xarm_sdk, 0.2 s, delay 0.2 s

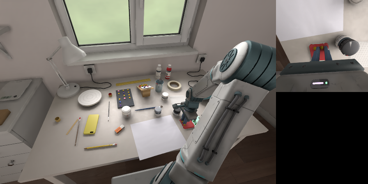R 387 -235 771, 0 0 -100, 100 -1 0, 15. Base. Head -11 42. Camera 5 134 1421, 72 -14 -67, -20 -98 0
arm.set_servo_cartesian([386.8, -234.9, 771.2, 180.0, 0.1, 89.6])
arm.set_gripper_position(116)
base.move(0.0, 0.0, 0.0)
head.move(-11.3, 42.4)

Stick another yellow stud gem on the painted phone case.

arm.set_servo_cartesian([387.8, -235.1, 772.5, 180.0, 0.2, 89.6])
arm.set_gripper_position(112)
